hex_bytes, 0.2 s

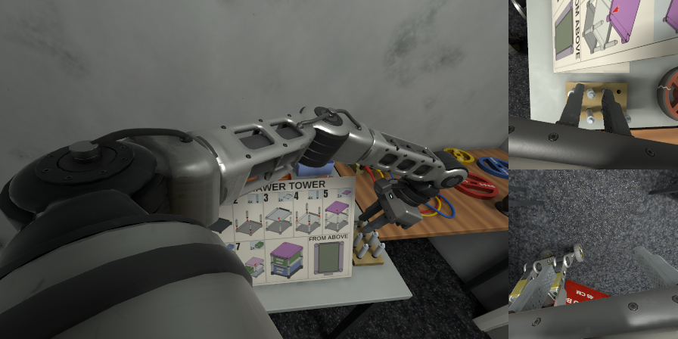R 504 242 -261, 0 100 0, 56 0 -83, 110. L 299 458 325, -38 92 5, 13 0 99, 26. Base. Head 56 40. Camera 595, 0 64 77, 100 0 0

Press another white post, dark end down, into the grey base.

80080080080080080000074C6F68B07498069B4C37800800800800800
